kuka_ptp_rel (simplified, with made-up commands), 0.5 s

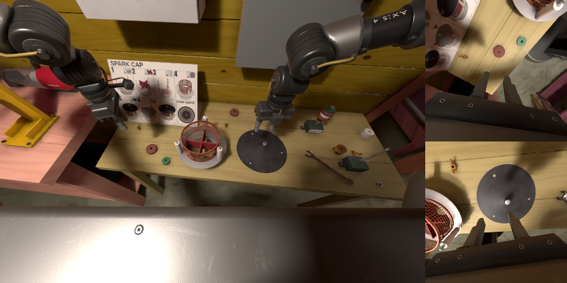R joints 115 27 -120 121 -63 10 -3, 454 -200 177, 0 1 -100, 5 -100 -1, 50. L joints 123 46 -124 122 -71 14 -93, 450 330 212, 0 0 -100, -96 -27 0, 32. Torso joints 698. Base. Camera 119 0 619, 53 0 -85, 0 -100 0

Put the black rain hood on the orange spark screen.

R: PTP_REL {A1 -8.39, A2 3.13, A3 -4.46, A4 -2.61, A5 2.86, A6 -9.21, A7 -6.89}
L: PTP_REL {A1 0.22, A2 0.04, A3 0.06, A4 0.15, A5 -0.10, A6 0.15, A7 0.11}
SET_torso({t1 -1.2})
